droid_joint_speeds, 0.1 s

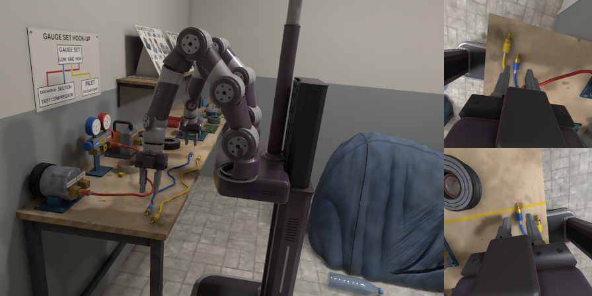R joints 19 14 23 124 -51 21 120, 329 -350 876, -1 -30 -95, -100 2 0, 34. L joints -5 20 9 132 -34 23 129, 341 215 881, 0 22 -97, 100 5 1, 34. Torso joints 650. Base. Camera 27 1092 1347, 9 -94 -32, -99 -13 8

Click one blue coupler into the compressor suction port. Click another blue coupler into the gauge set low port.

[0.00, 0.00, -0.04, 0.01, 0.05, 0.02, -0.05, 0.64, 0.00, -0.02, -0.01, -0.01, 0.04, 0.03, -0.04, 0.64, -0.008, 0.000, 0.000, 0.00]
